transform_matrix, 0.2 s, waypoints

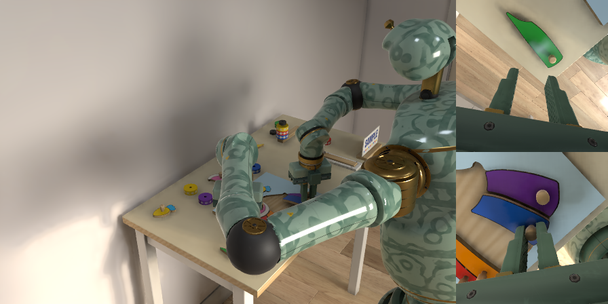R 404 14 40, 0 0 -100, -63 -78 0, 13. L 420 324 125, 0 0 -100, -86 -50 0, 35. Base. Camera -117 1014 826, 55 -68 -49, -78 -62 -3
right matrix: 0.780 -0.626 -0.001 0.404 -0.626 -0.780 0.000 0.014 -0.001 0.000 -1.000 0.040; gripper: 0.013
left matrix: 0.504 -0.864 -0.005 0.420 -0.864 -0.504 0.005 0.324 -0.007 0.002 -1.000 0.125; gripper: 0.035
base: 0.000 0.000 0.000

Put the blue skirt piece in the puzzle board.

right matrix: 0.781 -0.624 0.000 0.404 -0.624 -0.781 0.000 0.014 0.000 0.000 -1.000 0.040; gripper: 0.009
